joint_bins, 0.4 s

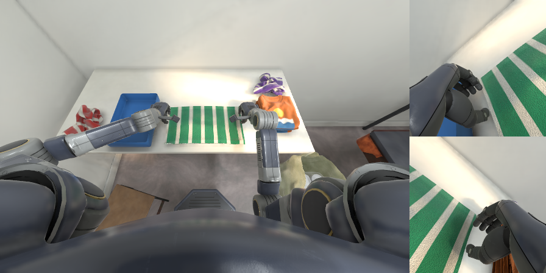R joints 12 7 -13 104 2 -63 0, 520 -192 86, 18 1 -98, 98 2 18, 36, tips 15 21 124, 21 72 126, 4 72 125, -12 72 122, -28 75 109. L joints 59 66 -112 104 14 -53 73, 520 195 86, 18 0 -98, -98 2 -18, 36, tips 15 -21 124, 21 -72 125, 4 -73 125, -12 -73 121, -28 -75 109. Torso joints 624. Base. Head 0 62. Camera 98 1 666, 47 0 -88, 0 -100 0

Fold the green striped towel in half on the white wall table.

119 185 127 66 132 110 139 96 128 128 128 128 128 128 128 128 128 128 128 128 128 128 128 85 146 150 69 197 140 94 97 128 128 128 128 128 128 128 128 128 128 128 128 128 128 128 128 128 128 128 128 128
